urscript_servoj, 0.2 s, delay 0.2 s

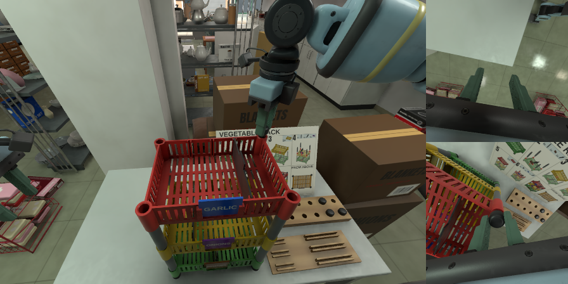R joints 128 37 -89 97 108 -101 20, 472 -173 426, 0 0 -100, 68 -73 0, 25. L joints 145 70 -115 120 -74 93 136, 383 347 354, -1 0 -100, -100 4 1, 45. Torso joints 470. Base. Head -7 40. Camera 155 -11 659, 76 -10 -64, -13 -99 0
servoj([2.2317, 0.6379, -1.5475, 1.6948, 1.8801, -1.7611, 0.3435]) # right
rq_move(198) # right
servoj([2.5257, 1.2186, -2.0144, 2.1008, -1.2996, 1.6173, 2.3723]) # left
rq_move(150) # left
set_torso([0.470])
set_base([0.000, 0.000, 0.0000])
set_head([-0.1273, 0.6970])

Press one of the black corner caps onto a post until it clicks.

servoj([2.2166, 0.6427, -1.5521, 1.7054, 1.8674, -1.7478, 0.3455]) # right
rq_move(255) # right
servoj([2.5251, 1.2165, -2.0144, 2.0978, -1.2994, 1.6168, 2.3711]) # left
